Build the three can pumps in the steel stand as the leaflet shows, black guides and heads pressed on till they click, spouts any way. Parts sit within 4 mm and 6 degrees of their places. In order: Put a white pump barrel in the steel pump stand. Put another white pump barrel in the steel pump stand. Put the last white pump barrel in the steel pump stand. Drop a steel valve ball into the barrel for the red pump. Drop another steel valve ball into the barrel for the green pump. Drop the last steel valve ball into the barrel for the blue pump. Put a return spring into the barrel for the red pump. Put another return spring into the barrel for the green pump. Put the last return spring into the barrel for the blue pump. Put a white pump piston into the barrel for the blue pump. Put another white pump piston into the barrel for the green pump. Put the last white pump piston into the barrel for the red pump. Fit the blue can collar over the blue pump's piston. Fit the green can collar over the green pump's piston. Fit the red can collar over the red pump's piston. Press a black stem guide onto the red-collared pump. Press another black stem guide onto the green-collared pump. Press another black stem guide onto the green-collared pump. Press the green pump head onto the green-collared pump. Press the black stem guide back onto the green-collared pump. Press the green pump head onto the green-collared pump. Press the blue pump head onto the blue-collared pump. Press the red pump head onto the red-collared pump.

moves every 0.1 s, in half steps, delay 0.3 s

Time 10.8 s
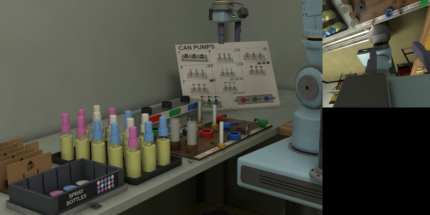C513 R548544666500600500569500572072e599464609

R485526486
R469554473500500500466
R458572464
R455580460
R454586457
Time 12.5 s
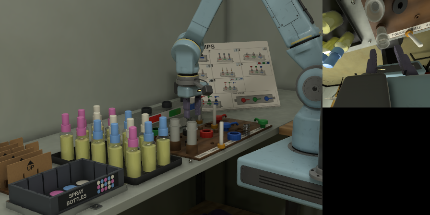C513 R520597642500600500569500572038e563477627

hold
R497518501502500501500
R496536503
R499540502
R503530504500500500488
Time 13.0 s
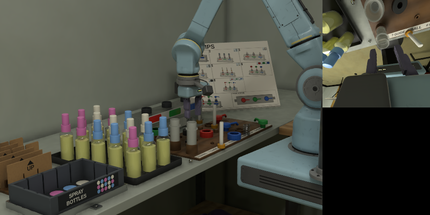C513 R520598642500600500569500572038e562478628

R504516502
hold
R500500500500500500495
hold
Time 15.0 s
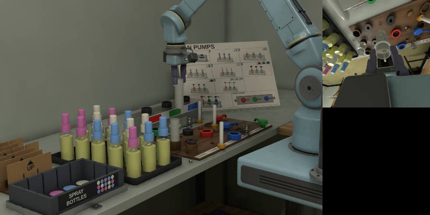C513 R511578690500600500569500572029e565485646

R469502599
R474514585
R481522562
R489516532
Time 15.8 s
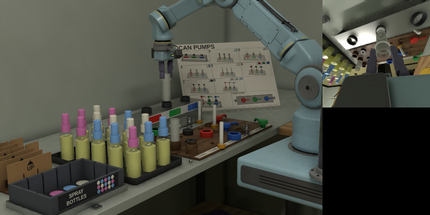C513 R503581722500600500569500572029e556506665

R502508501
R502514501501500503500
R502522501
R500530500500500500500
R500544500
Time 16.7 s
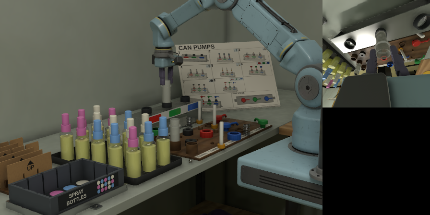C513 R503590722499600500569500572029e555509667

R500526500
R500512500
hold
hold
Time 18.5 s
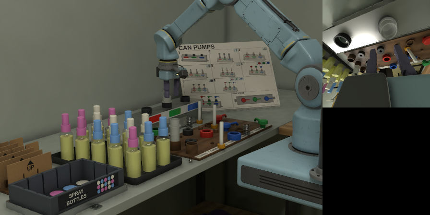C513 R508595705499600501569500572037e559500661

R501496394
R499498393498500499500
R499502393
R501504394
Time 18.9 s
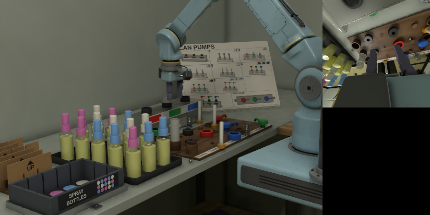C513 R508593684499600501569500572037e560489648

R499508397
R498514414
R498518441
R500512469
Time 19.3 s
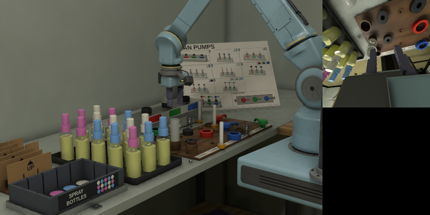C513 R508594660499600500569500572037e559483636

hold
hold
hold
R500520500
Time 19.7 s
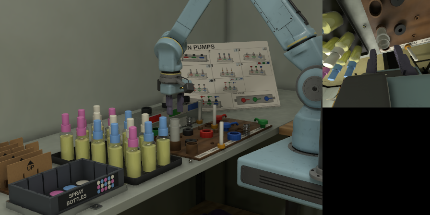C513 R508597652499600500569500572037e557483633

R500538500
R499540502
R501530503501500498488
R504518502
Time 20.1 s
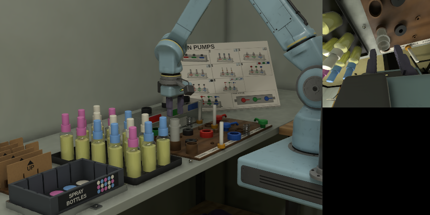C513 R507601652499600500569500572037e554485634

R502506501
R502500501
hold
R500500500500500500495
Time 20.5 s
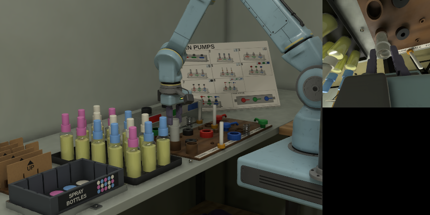C513 R508605652500600500569500572029e552487635

hold
R500496500
R500478500
R500458500
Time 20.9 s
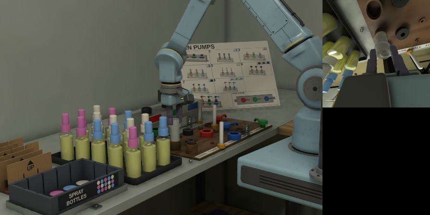C513 R508605652500600500569500572029e552487635

R498444504
R493438514
R480440541
R466444568
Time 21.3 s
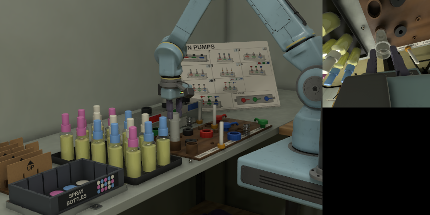C513 R508597653500600501569500572029e556483633

R457454583
R455462587
R452468592
R451474594
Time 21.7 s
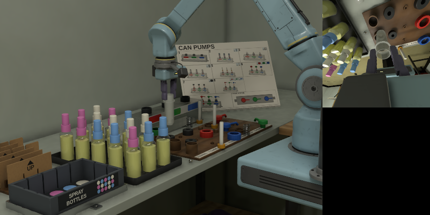C513 R501585666500600500569499572029e559483636

R452482592
R454490589
R460506576
R471516555
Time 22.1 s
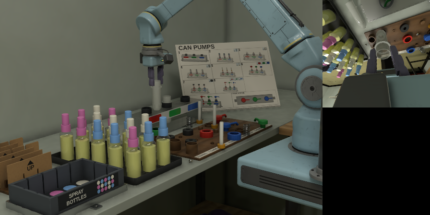C513 R491579687501600500569499572029e553492646

R484512528
R496504509
R500500500
hold
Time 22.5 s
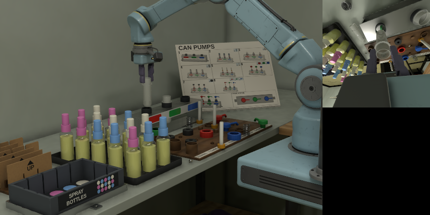C513 R485581699500600500569500572029e547503653

R500502500
R500506500499500502500
R499514502
R499522502
R498530499
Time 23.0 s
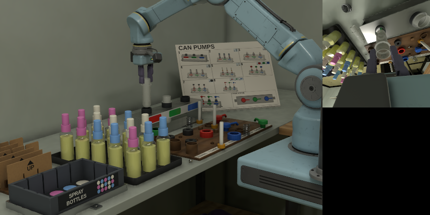C513 R485581699500600500569500572029e547503654

R500542500
R500554500
R500556500
R500554500
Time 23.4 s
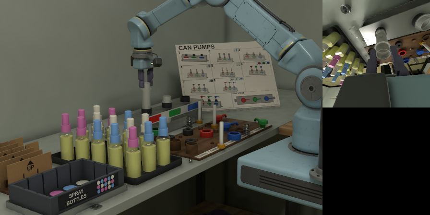C513 R485586699499600500569500572029e546505655

R500540500
R500526500
R500512500
hold
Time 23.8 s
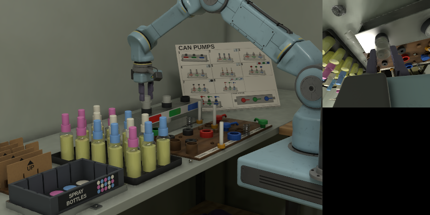C513 R485598699499600500569500572029e544510657

hold
hold
R500500500500500500510
R500500500500500500508
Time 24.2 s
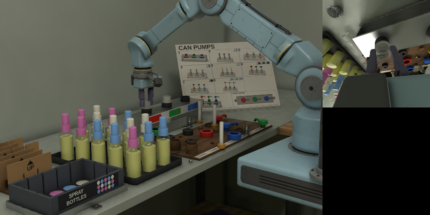C513 R485601699499600500569500572029e544510658

hold
hold
hold
hold
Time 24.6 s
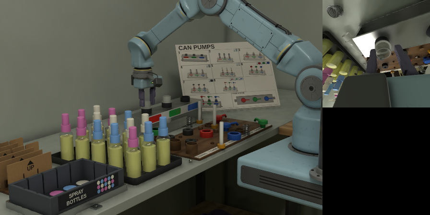C513 R485601699499600500569500572037e544510658

R513494482504498506500e521470494
R527492460509496513500e537442483
R527500440513492520500e536436467
R515516429517490524500e523444458
R500530422521490526500e502460450
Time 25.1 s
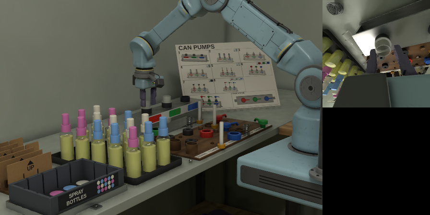C513 R488600695494600503568501573037e548504656

R486538420520488528500e478480440
R469548427522488528500e452500430
R460548440523490529500
R459548457521490526500
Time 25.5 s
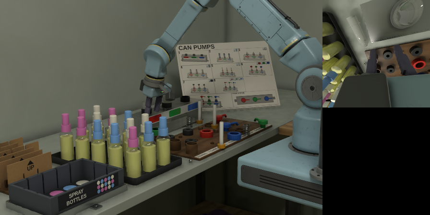C513 R487607677472594518561503579037e548495645

R462540477519492520500
R478522491514494513500
hold
hold
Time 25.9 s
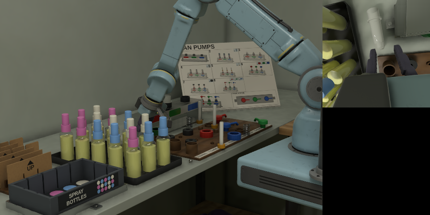C513 R480616669457586528556501583037e533501629

hold
hold
hold
R489518504
R479538507
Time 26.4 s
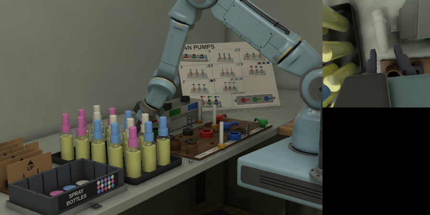C513 R479617669454584530554500584037e532502627

R479542512
R486530511499502502488
R494514508
R498506504500500500500
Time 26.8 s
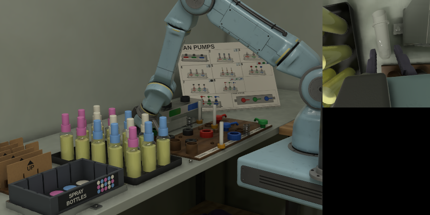C513 R475623670455584530554500584037e528508629

hold
hold
R500500500500500500496
hold
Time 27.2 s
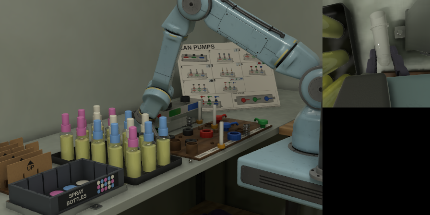C513 R474625671454584530555500584029e527510630

hold
R517468488498510499500
R538438476497522496500
R563430466495534496500
R580446468494542495500
R596464473495550496500
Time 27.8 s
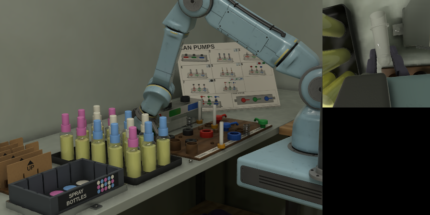C513 R478618669457584532561501579029e529504625

R608480480497556496500
R612496486499560497500
R614506491501562498500
R612520490505558498500
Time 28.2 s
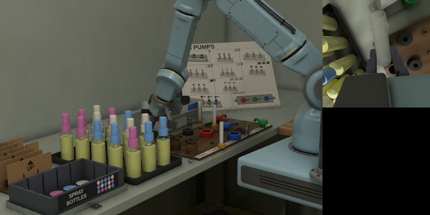C513 R498610662473587542585501552029e534494607

R605534489507554499500
R585548486506546501500
R561556485506536501500
R532538489504520500500
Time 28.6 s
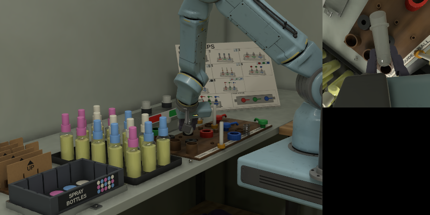C513 R522613659494586552599500511029e530498594

hold
hold
hold
R500500500
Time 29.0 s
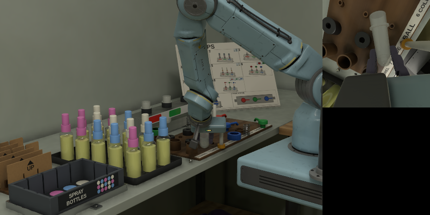C513 R531621657503584555600500494029e524506591

hold
R500502500
R500506500
R500508500
R500508500
R500506500
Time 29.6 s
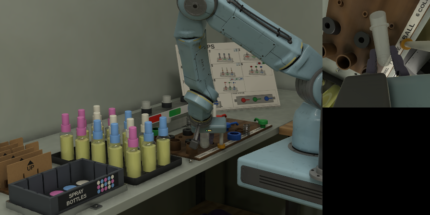C513 R531622657503584554600500494029e524506592

R500506500
R500506500
R500500500
hold
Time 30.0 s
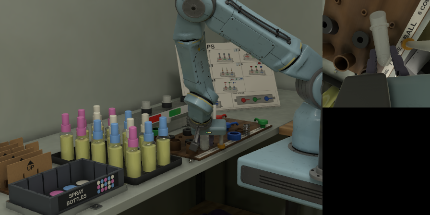C513 R531623657503584555600500494029e523507592

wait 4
R500500500500500500510
R500500500500500500508
hold
hold
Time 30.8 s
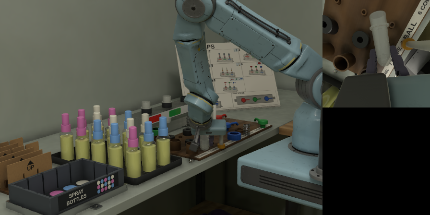C513 R531623657503584554600500494029e523507592

hold
hold
R495488496491508500500
R492478494481518502500
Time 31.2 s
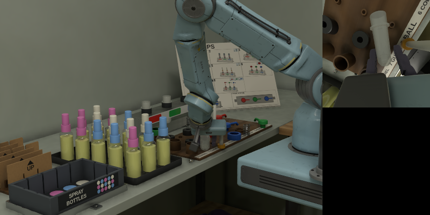C513 R531623657503584554600500494037e523507592

R496472505471528506500
R499474515461536507500
R500476522454536511500
R499480524455534514500e551462610
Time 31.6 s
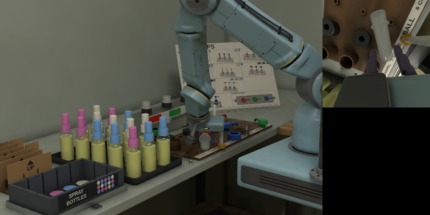C513 R529619657507590543598501481037e528500598

R498482530454528516500e545480600
R495486533453520519500e541492598
R497490538453512524500e536504598
R498494539452502525500e534514604
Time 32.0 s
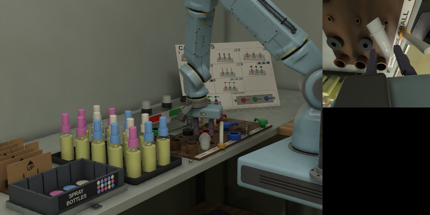C513 R529614662505600509590500457037e540492621

R499500538450490525500
R503504539449478522500
R506508534448468519500
R505510527449462517500
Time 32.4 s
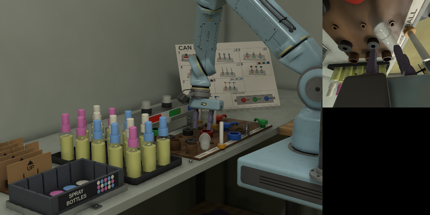C513 R529613670487595473589500455037e548494643

R506512519452460512500
R505514507456462507500
R504512497469472505500
R502508496484486501500
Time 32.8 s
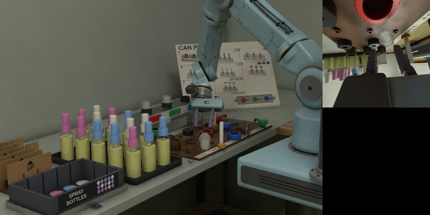C513 R530615676488576436598500481037e554509665

R501502498496496500500
hold
hold
R500512487
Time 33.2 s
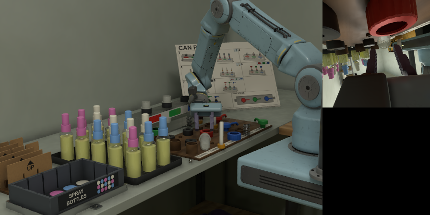C513 R531616676496565425600500494037e554517672

R502522474500502500500
R502522472
R503518479
hold
hold
